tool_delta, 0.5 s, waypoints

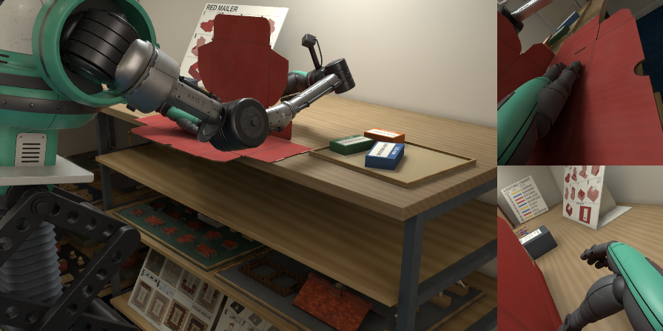R 41 305 1436, -86 48 16, 13 -10 99, 96, tips 12 -12 123, 21 106 124, 4 107 125, -13 107 122, -28 104 102. L -115 432 1359, 29 95 -10, -87 31 39, 33, tips 56 -104 75, 26 -146 93, 5 -157 98, -18 -148 94, -40 -122 87. Base. Camera 1205, 0 32 95, 100 1 0

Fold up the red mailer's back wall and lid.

R505494509503501499500t511497500i500500500m500500500r500500500 L501507512492501499486t500500500i501506507m497506505r499507507l499499497 B500500500
